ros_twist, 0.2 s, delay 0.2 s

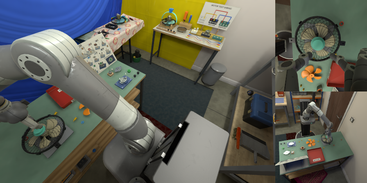R 566 300 200, 3 3 -100, 99 13 4, 56, tips 0 -41 176, 30 122 159, 0 39 178, -30 125 157. Base. Camera -14 100 777, 37 -46 -81, -78 -63 0

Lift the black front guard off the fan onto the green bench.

twist: {linear: {x: -0.012, y: 0.011, z: -0.024}, angular: {x: -0.03, y: 0.01, z: -0.03}}
gripper: {position: 0.056}
thumb: {thumb_x: 0.000, thumb_y: 0.000, thumb_z: 0.000}
index: {index_x: 0.000, index_y: 0.000, index_z: 0.000}
middle: {middle_x: 0.000, middle_y: 0.000, middle_z: 0.000}
ring: {ring_x: 0.000, ring_y: 0.000, ring_z: 0.000}
cmd_vel: {linear: {x: 0.000, y: 0.000}, angular: {z: 0.00}}
